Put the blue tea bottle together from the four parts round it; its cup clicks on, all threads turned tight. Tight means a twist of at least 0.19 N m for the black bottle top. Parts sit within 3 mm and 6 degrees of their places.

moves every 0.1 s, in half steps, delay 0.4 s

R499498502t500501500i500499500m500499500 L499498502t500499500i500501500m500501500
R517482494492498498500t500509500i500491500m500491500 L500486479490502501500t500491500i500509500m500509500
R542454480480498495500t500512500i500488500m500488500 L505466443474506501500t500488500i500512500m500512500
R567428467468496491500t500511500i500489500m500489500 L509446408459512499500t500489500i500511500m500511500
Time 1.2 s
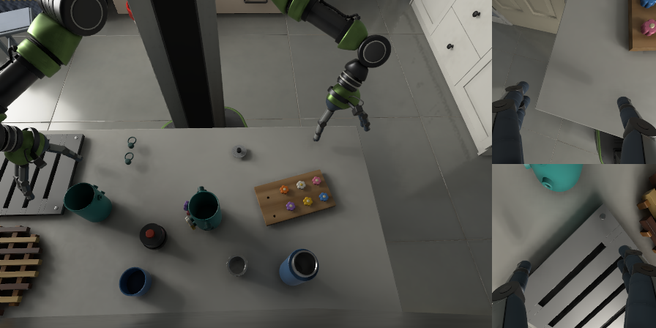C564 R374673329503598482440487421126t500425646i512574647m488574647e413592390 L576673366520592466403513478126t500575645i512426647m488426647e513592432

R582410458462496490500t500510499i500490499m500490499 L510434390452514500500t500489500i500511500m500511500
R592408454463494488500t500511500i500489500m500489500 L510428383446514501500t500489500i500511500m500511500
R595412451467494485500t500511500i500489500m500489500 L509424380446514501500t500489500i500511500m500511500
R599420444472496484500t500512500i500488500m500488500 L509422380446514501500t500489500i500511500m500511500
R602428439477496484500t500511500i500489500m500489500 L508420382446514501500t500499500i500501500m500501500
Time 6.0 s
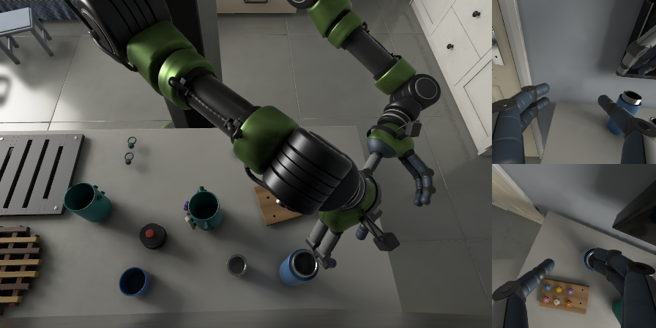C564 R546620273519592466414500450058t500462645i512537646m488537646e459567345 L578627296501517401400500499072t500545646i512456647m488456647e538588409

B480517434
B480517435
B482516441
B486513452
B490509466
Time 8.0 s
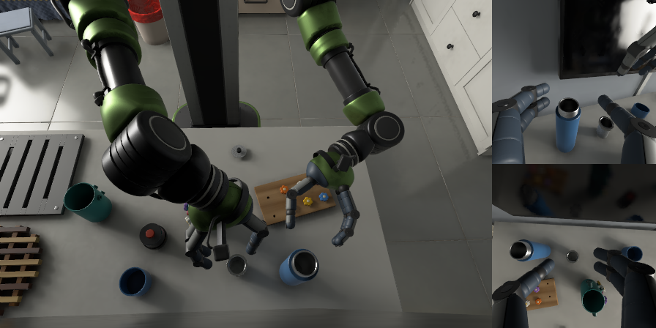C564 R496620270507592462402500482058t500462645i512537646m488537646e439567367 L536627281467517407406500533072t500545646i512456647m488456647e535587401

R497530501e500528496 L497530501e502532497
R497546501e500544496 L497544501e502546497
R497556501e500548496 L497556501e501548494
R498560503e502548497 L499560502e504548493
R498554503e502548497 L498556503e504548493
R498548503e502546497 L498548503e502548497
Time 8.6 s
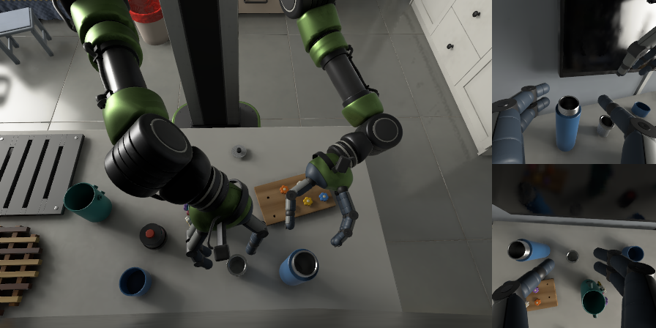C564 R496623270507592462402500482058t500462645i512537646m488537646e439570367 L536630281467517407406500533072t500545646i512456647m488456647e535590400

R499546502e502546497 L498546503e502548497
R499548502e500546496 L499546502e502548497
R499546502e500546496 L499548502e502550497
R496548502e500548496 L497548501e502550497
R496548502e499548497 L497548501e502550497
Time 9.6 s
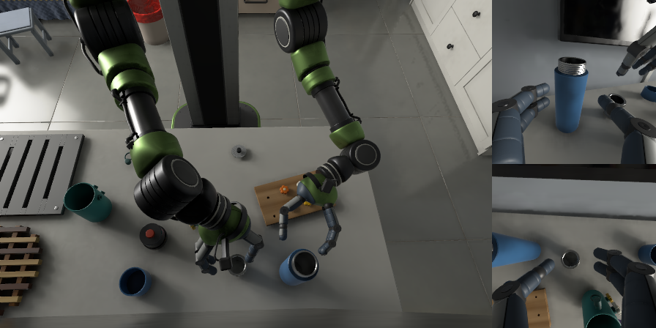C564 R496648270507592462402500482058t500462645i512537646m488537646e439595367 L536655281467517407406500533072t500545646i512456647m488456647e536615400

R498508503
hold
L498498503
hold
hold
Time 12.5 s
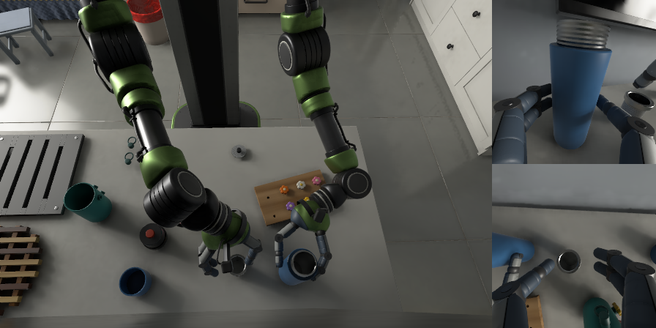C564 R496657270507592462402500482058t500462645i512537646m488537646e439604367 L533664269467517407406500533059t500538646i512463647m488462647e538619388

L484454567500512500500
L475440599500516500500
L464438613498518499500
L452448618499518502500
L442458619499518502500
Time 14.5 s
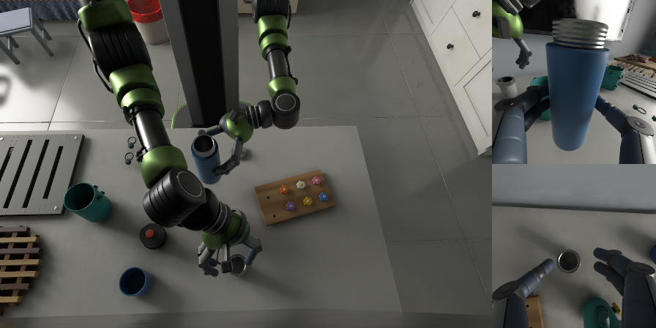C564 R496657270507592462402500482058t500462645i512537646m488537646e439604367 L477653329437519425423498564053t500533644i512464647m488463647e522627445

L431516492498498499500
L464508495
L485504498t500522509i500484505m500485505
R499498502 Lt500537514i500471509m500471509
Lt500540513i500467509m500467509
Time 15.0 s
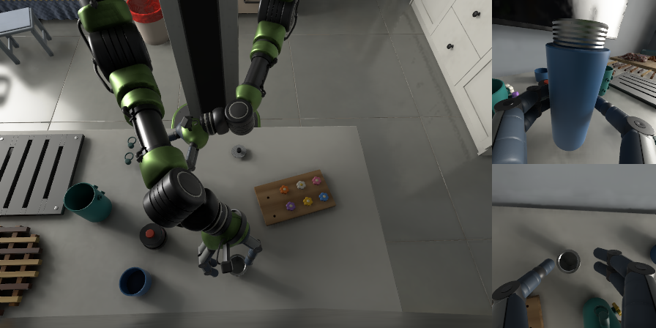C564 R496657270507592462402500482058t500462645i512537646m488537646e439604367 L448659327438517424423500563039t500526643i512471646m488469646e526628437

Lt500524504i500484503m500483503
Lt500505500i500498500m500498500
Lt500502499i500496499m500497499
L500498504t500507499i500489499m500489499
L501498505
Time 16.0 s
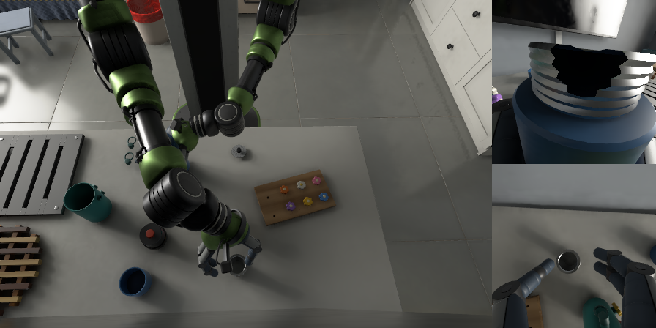C564 R496657270507592462402500482058t500462645i512537646m488537646e439604367 L445660327438517424422500563074t500547646i512456647m488456647e526628436

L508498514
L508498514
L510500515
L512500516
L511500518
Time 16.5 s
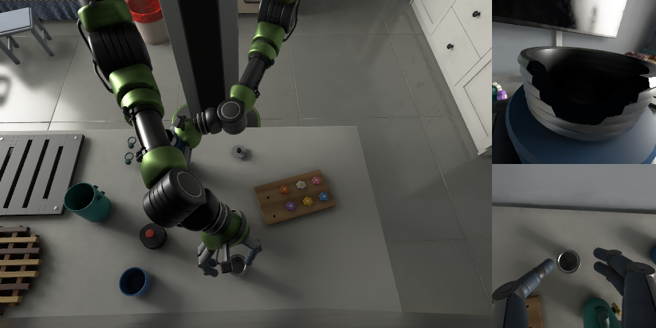C564 R496657270507592462402500482058t500462645i512537646m488537646e439604367 L447660330438517424422500563080t500549646i512453647m488452647e527628438

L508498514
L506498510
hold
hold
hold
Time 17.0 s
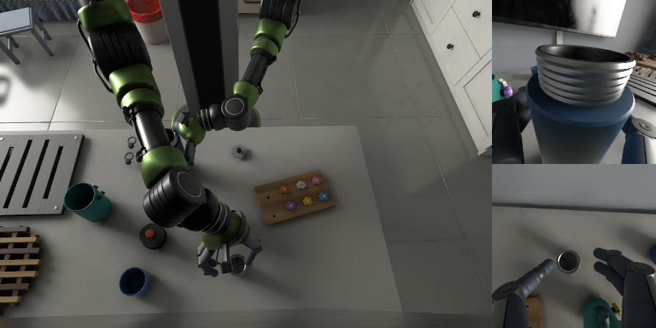C564 R496657270507592462402500482058t500462645i512537646m488537646e439604367 L450660333438517424422500563080t500549646i512453647m488452647e528627442

hold
hold
L501500503
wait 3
R499496502 L499498502
R499486502e501484498 L499486502e499488497
R499468502e501468498 L499468502e499470497
R499452502e501452498 L499452502e499456497
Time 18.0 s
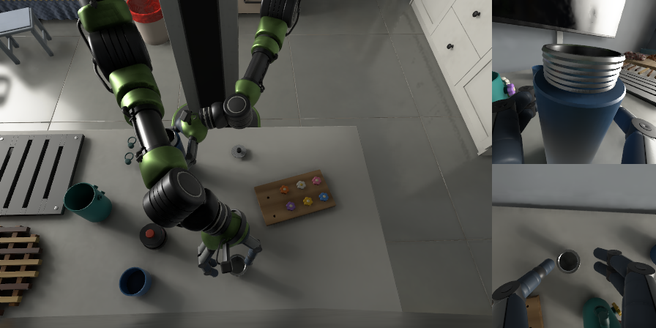C564 R496657270507592462402500482058t500462645i512537646m488537646e439604367 L451660334438517424422500563080t500549646i512453647m488452647e529627443

R498446503e501448498 L499448502e499450497
R498454503e501450498 L499454502e499452497
R499468502e501464498 L499470502e498466496
R499486502
hold
hold
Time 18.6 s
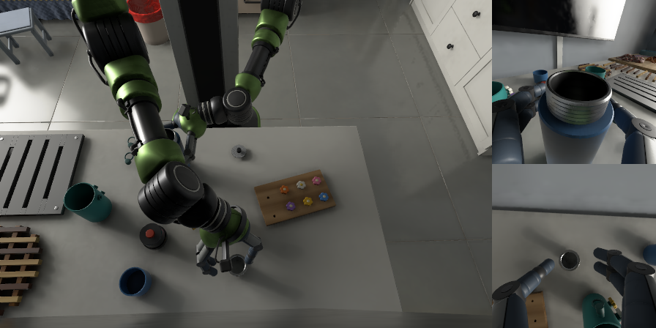C564 R496648270507592462402500482058t500462645i512537646m488537646e439595367 L451652334438517424422500563080t500549646i512453647m488452647e529619443

hold
hold
R508520509500514500500
R517542514500526500500
R520548517500528500500
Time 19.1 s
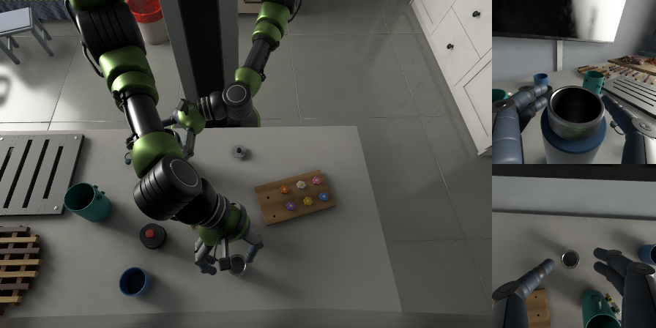C564 R496646270507592462402500482058t500462645i512537646m488537646e439593367 L451650334438517424422500563080t500549646i512453647m488452647e529617443

R515534511498520499500
R508518507498512499500
hold
R498500503
hold
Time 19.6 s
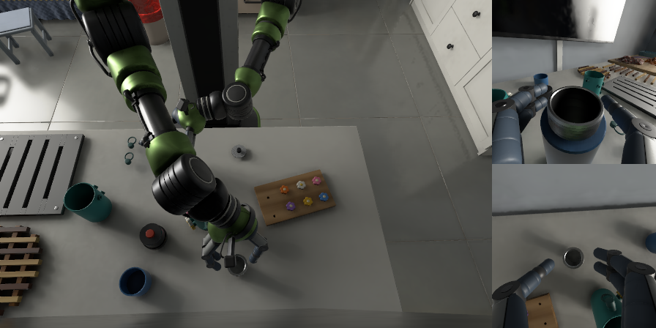C564 R499653272501592461400500496058t500462645i512537646m488537646e441594369 L451650334438517424422500563080t500549646i512453647m488452647e529617443

hold
R499498502
hold
hold
hold
R499518502 L509498512500508500500
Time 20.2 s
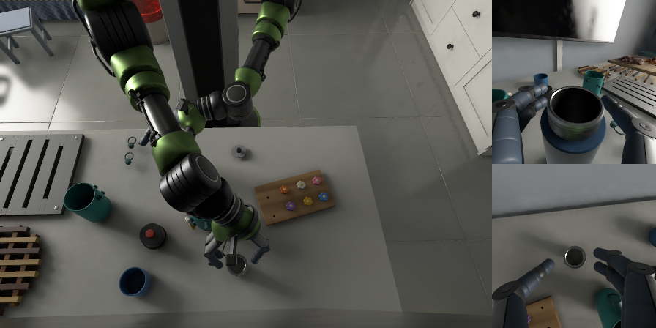C564 R499654272501592461400500499058t500462645i512537646m488537646e441595370 L451650334438517424422500563080t500549646i512453647m488452647e529617443

R498538499 L519498523500516500500
R498554499 L531498534500522500500
R499552497 L537500535500526500500
R498542499 L543500537500528500500
R498528499 L549498535500530500500
R497518501 L552498535500528500500
R500508500 L551498532498524499500
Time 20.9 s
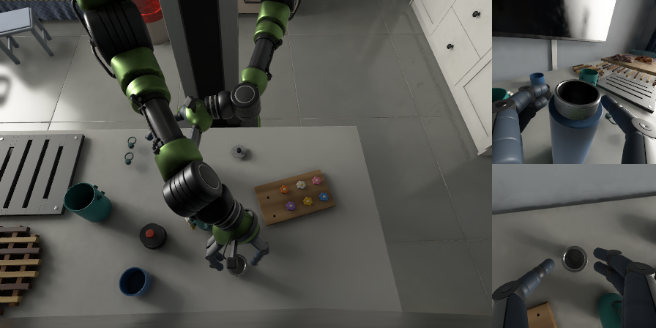C564 R499661272501592461400500499058t500462645i512537646m488537646e442593369 L454649338431517430429500570080t500549646i512453647m488452647e528616444

R499502502 L543498525500518500500
L531500518500514500500
L516500509
hold
L499498502
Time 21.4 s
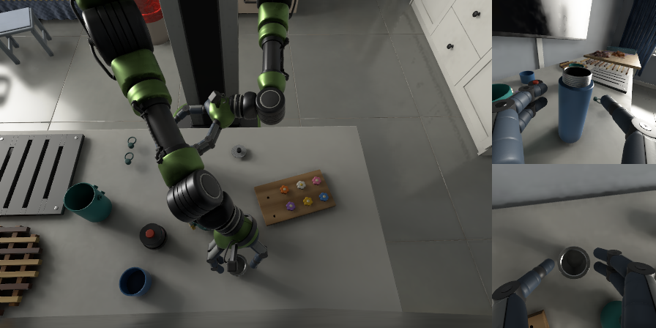C564 R499667271501592461400500499058t500462645i512537646m488537646e443591366 L465649346418517446445500583080t500549646i512453647m488452647e523616445

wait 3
Rt500504500i500496500m500496500
Rt500512500i500488500m500488500
hold
Rt500505500i500497500m500497500
Rt500503499i500498499m500498499
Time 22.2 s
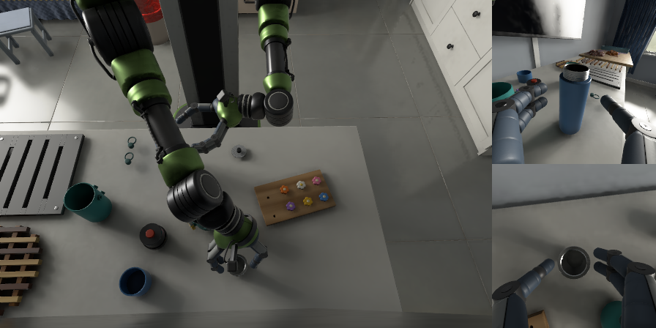C564 R499667271501592461400500499058t500462645i512537646m488537646e443591366 L468649347415517450449500586080t500549646i512453647m488452647e522617444

Rt500508498i500495499m500494499
R498492503500498500500t500511497i500491498m500490498 L502500501502498497500t500497500i500504500m500504500
R494458510500494500500 L516506500516494488500t500489500i500512500m500511500
R486420520500490500500t500512497i500490498m500490498 L532512497532488477500i500512500m500512500
R478388534501488498500 L544518496546482469500t500489500i500512500m500512500
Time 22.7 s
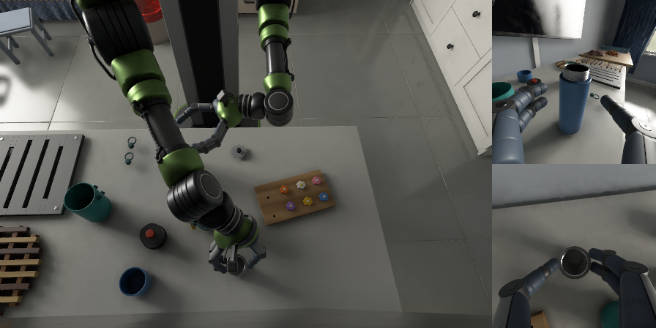C564 R499667271501592461400500498043t500470645i512530646m488530647e443591366 L468649347415517450449500586080t500549646i512453647m488452647e522617444

R470378547501488498500 L550520494552476466500t500488500i500512500m500512500
R463378560500488500500m500490498 L550520494554474462500t500488500i500512500m500512500
R458386568500488500500 L548518498554472462500t500487500i500512500m500512500
R453394577500488500500 L545518503553470461500t500487500i500512500m500513500
R450404586500488500500 L543518506552468463500t500495498i500503499m500504499
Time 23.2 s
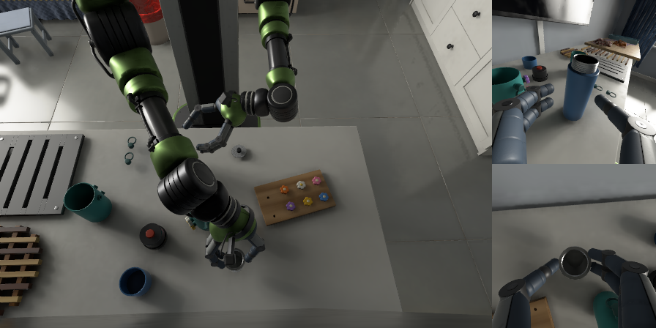C564 R497653275504592461400501492041t500471645i512529646m488529647e438598374 L474653346423539449442490581056t500538646i512465647m488465647e521616446

R445412595500488500500 L540520511550466462500t500496500i500503500m500503500
R442422600500490500500 L539520513550466462500t500496499i500502499m500503499
R439432606500490500500 L537522517550466462500t500491498i500506499m500506499
R437440609502490501500 L536524518550466462500t500499500i500501500m500501500
R435450612501490503500 L534526522548464461500t500496498i500504499m500504499
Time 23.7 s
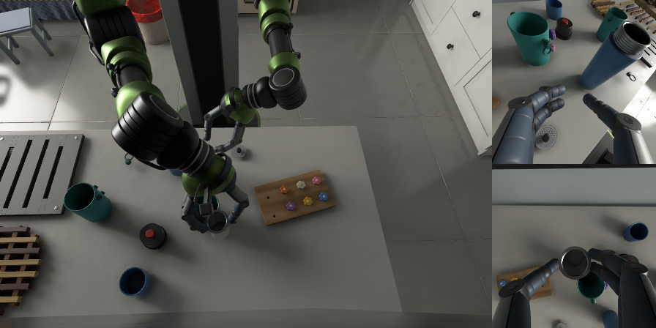C564 R489631289507592461401501484041t500471645i512529646m488529647e432606383 L485658346448574458423481561025t500521646i512480647m488479647e521616445

R433460616502490501500 L532526521544466463500t500503501i500500501m500500501
R432472620500490500500 L526524520537472468500
R432482620500490500500 L517518514527478477500
R431496619502490501500 L510512510515488486500
R432510618502490501500
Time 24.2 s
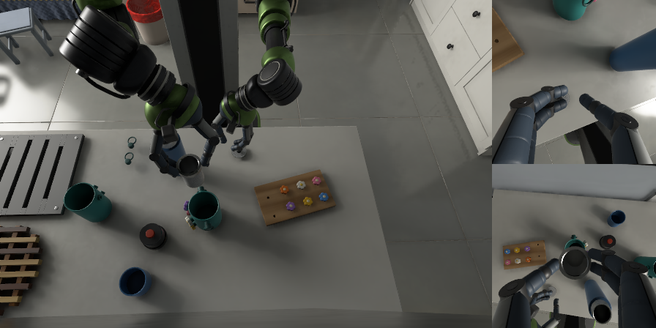C564 R474615315511591461403501475041t500471645i512529646m488529647e423614399 L495664351486598485405490529016t500516644i512483646m488483646e523617440

R435528612503490502500 L501500503501498498500
R441540602503492502500
R454542580503494502500 L499498502500500500500
R467536557502496501500 L500500500
R484522532
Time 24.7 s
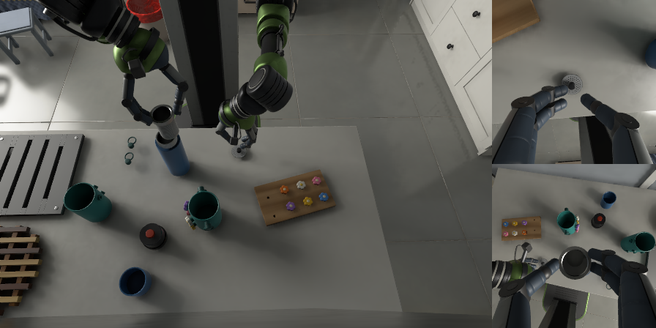C564 R460612338513591461405501469041t500471645i512529646m488529647e415618417 L498668353500600500401500516019t500519645i512483647m488483647e523618436

hold
hold
R500500500502500501500
hold
hold
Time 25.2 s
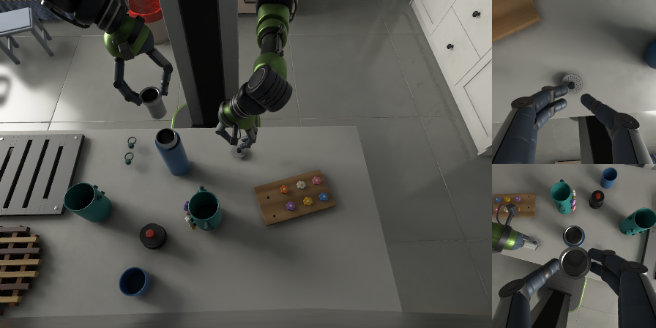C564 R450620355515592463407500464041t500471645i512529646m488529647e409617439 L498668353500600500401500516019t500519645i512483647m488483647e523618436

hold
hold
R501498503
R502500504
hold
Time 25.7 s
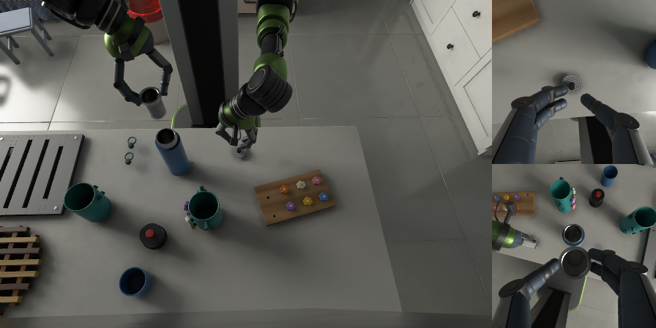C564 R450621355514592464407500464041t500471645i512529646m488529647e409617439 L498668353500600500401500516019t500519645i512483647m488483647e523618436

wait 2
R509500480499500502500 L502516501
R520502458501500503500 L502534501
R527506442500500504500 L503544499
R525508441502500504500 L503542499
R521510452501500503500 L502532501
R516510465 L501524503
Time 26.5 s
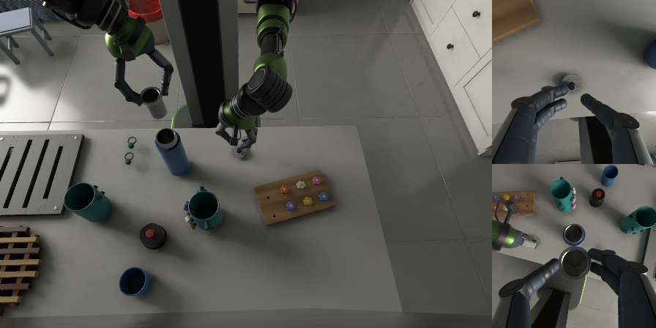C564 R451621354514592464407500464041t500471645i512529646m488529647e409617438 L498668353500600500401500516019t500519645i512483647m488483647e523618436

R508512482499500502500 L501514503
R505514491
R501522498 L499502502
R500528500
R499538502
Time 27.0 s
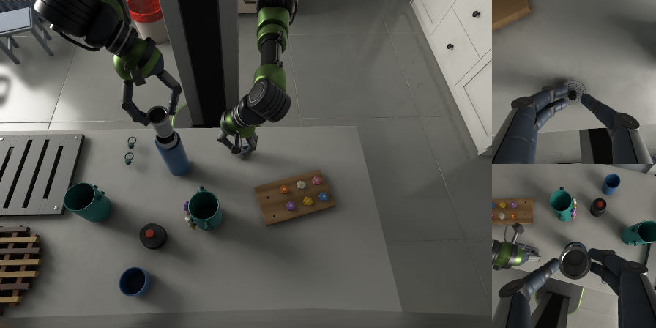C564 R456623342511593465407498464041t500471645i512529646m488529647e412618425 L499677353500600500401500516019t500519645i512483647m488483647e523618436

R501544503 Lm500499500
R501548503
R501546503
R499538502
R499528502
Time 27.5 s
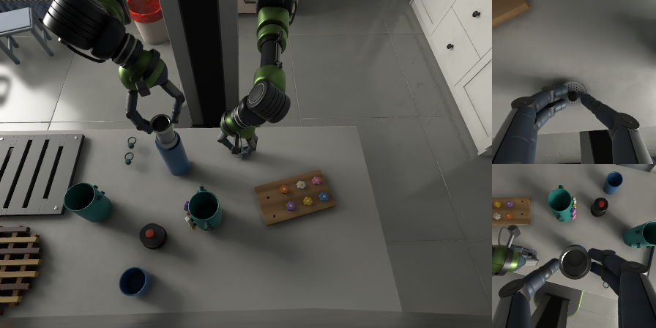C564 R456629341511593465407497464041t500471645i512529646m488529647e412618426 L499678353500600500401500516019t500519645i512483647m488483647e523618436

R499518502
R501510503 Lt500500501
Lm500499500
Rt500510498
hold
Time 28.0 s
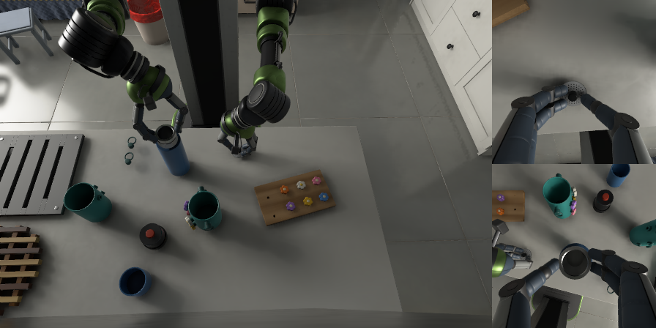C564 R457638341511593465407497464041t500471645i512529646m488529647e410618431 L499678353500600500401500516019t500518645i512483647m488483647e523618436

Lt500501500m500501500
hold
Lt500496500i500504500m500504500
Lt500495500i500505500m500505500
Rt500509498i500491498 Li500505500m500505500
Lt500495500i500505500m500505500
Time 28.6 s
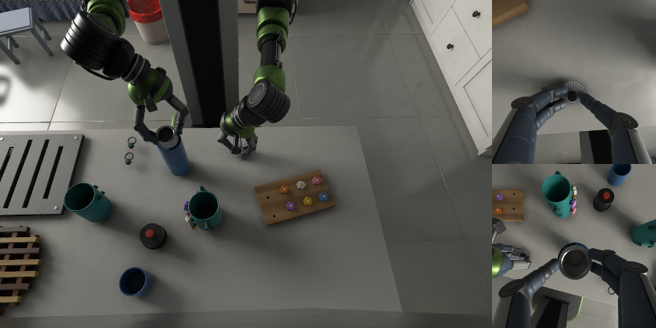C564 R457639341511593464407497464041t500471645i512529646m488529646e410618432 L499678353500600500401500516018t500518646i512483647m488482647e523618436

Rm500491498 Lt500498499i500502499m500502499
Lt500495497i500504498m500504498
Lt500492496i500507497m500505497
Lt500494497i500505498m500504498
Rt500506499i500494499m500493499 L499494497t500497499i500504499m500501500
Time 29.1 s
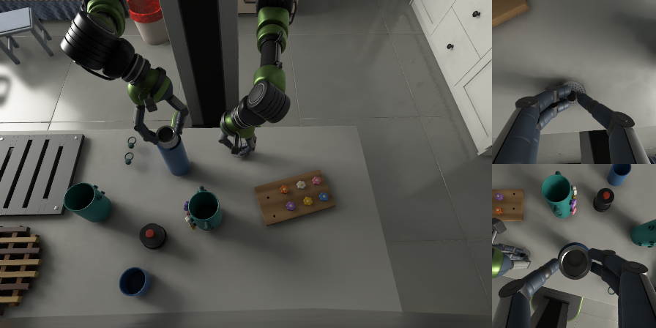C564 R457639341511593464407497464041t500471645i512529646m488529646e410618432 L499678353500600500401500516009t500513645i512487647m488488647e523618436

Rt500502500i500498500m500498500 L492462482503500499500
R499500502t500499500i500501500m500501500 L483426462503498499500
Rt500498500i500502500m500502500 L475398444503498499500m500501500
R500498500t500497500i500503500m500503500 L469390434503498499500
R502492501t500496500i500504500m500504500 L463388425503498499500
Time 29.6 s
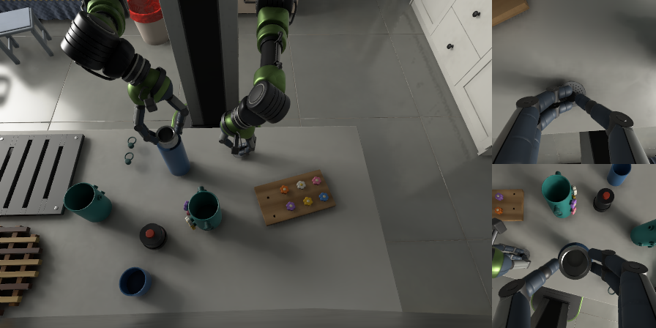C564 R457639341511593464407497464041t500471645i512529646m488529646e410618432 L499678353500600500401500516003t500510644i512489646m488491645e523618436

R500484500t500495500i500505500m500505500 L457390422503496499500
R491474495498500499500 L450392423503496499500
R478466482495500497500t500496501i500503500m500503500 L445396424503494499500
R455464462489498496500t500490501i500510500m500509500 L435400428500492500500
R435468441482498494500i500509500 L426402436498490499500
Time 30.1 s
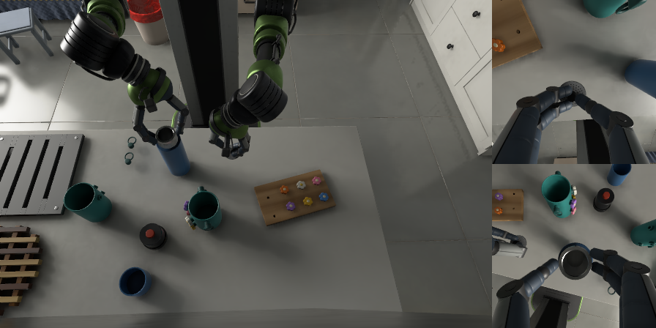C564 R457639341511593465407497464048t500468645i512532647m488533647e410618431 L493658341501600502401500515004t500510644i512489646m488491645e522618421

R415478428477496491500 L418410462497488501500m500502499
R404492423470494487500 L414422492495484501500
R400514437463490481500 L418446538494484503500
R405534461457484475500 L424470576495486504500
R419562499453476473500 L433498604
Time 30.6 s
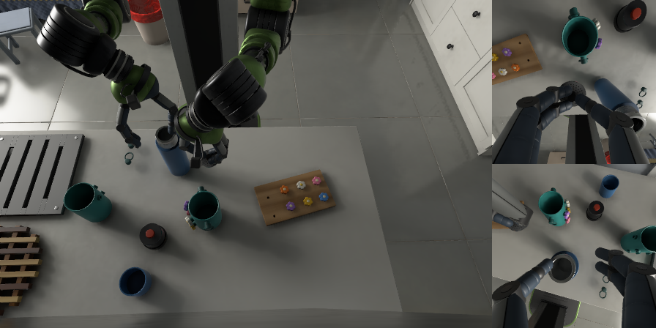C564 R450632335514590459407498464067t500458646i512541647m488541647e412618428 L480635323501600503400501510004t500510644i512489646m488491645e515613397

R440582532453472470500 L444518609499496502500
R465594561454470471500 L456526592
R489598579456470472500 L469524565
R518592589458470473500 L483514537
R544582592460470472500 L493506517
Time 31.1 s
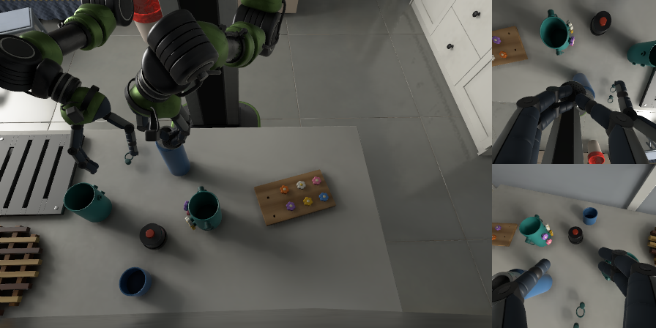C564 R429637322532572439411501454072t500455646i512544647m488544647e413618430 L462624332500600500400500499003t500510644i512489646m488491645e510613399

R567560588465470473500
R580538577470472476500
R575518558477476480500
R559506539485482487500
R535500520491490492500
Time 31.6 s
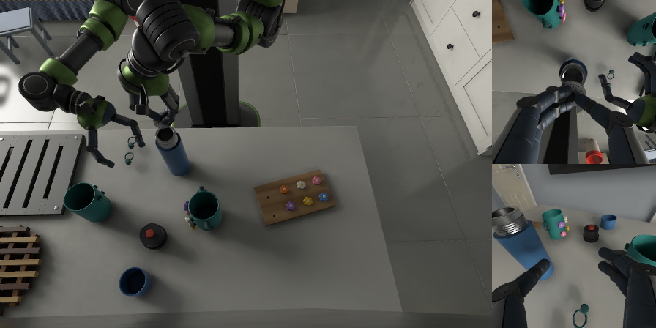C564 R428657339561539431425502434072t500455646i512544647m488544647e420616440 L455628345500600500400500499003t500510644i512489646m488491645e512616409

R517498510
R505498503
hold
hold
hold
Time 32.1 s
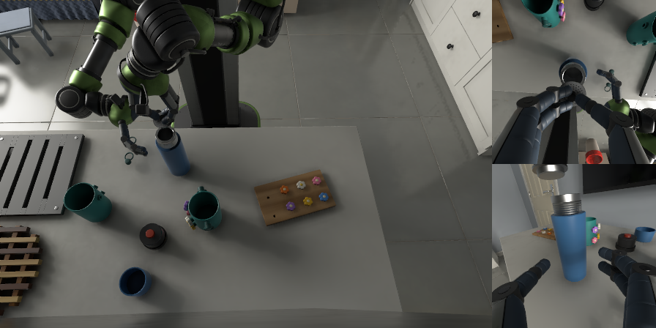C564 R443661351576518437436500423072t500455646i512544647m488544647e420616444 L455628345500600500400500499003t500510644i512489646m488491645e512616409

hold
L503498502
hold
Lt500498500i500505498m500502499
hold
L501500503
hold
L500500500t500497499i500504499m500502499
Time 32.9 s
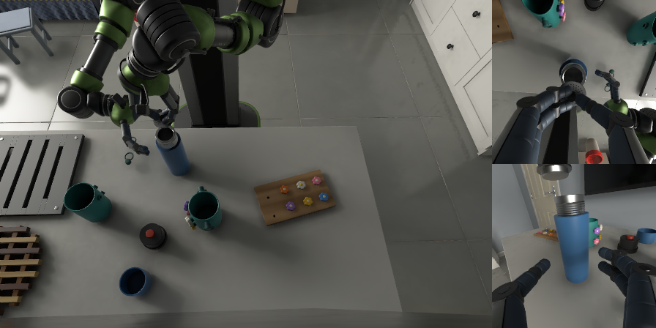C564 R444661351576517438437499423072t500455646i512544647m488544647e420616444 L455628345500600500400500499003t500510644i512489646m488491645e512616409

L500508488499500497500
L500516477499500495500
L501520475t500496499
L500520479
L501516491
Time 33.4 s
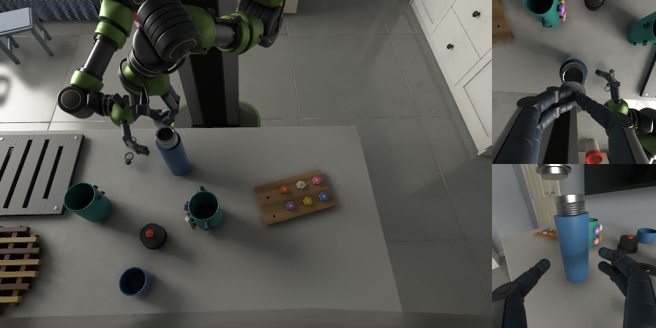C564 R444661351576517438437499423072t500455646i512544647m488544647e420616444 L455628345500600500400500499003t500511645i512489646m488492645e512616410

L499516497i500505498
L502514501m500502500
L502512501
L502508501
L501506503
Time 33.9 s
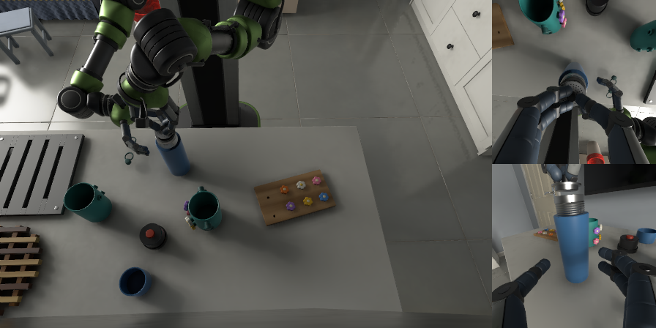C564 R444661351576517438437499423072t500455646i512544647m488544647e420616444 L455632341502600500400502499003t500510645i512489646m488492644e511615407

hold
hold
Lt500495499i500506498m500503499
Lt500494498i500507497m500504498
Li500508497m500505498
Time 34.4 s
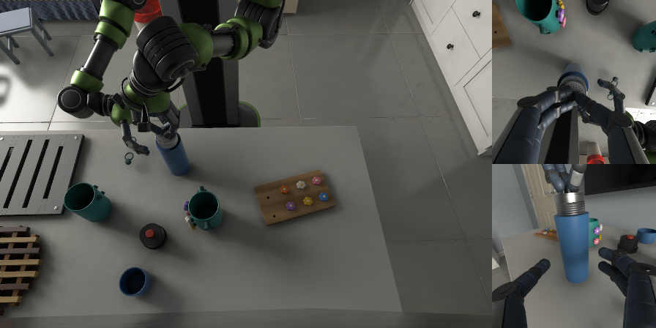C564 R444661351576517438437499423072t500455646i512544647m488544647e420616444 L455635340502600500400502499003t500510645i512489646m488492645e511615408

hold
Lt500494498i500509497
hold
hold
hold
